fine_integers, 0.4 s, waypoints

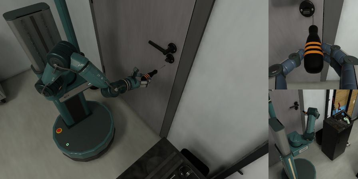R 411 312 955, -3 95 -31, 100 2 -2, 23, tips 0 -19 122, 10 18 123, -10 19 123. Camera 839 -127 1594, -49 41 -77, 64 76 0
41075,31206,95465,-14278,-14396,-10099,2338,0,-1904,12162,967,1813,12299,-967,1935,12320

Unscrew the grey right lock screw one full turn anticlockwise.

40759,34018,94953,-14318,-14427,-9689,842,0,433,11026,967,-33,11526,-967,-174,11518
